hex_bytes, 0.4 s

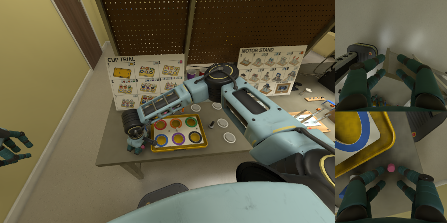R -137 546 218, -10 99 4, -37 0 -93, 26, tips 18 -21 130, 19 21 131, -19 21 131, -19 -21 131. L -508 404 133, 0 100 0, -47 0 88, 24, tips 19 20 131, 19 -20 131, -19 -20 131, -19 20 131. Base. Head -18 52. Camera 565, 0 79 61, 100 0 0

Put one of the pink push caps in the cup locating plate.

800800800800800800D6D80A8428098007C98078007CF80E800836804800800800800800800C9A800800800800800800800800800800800800800800800800800
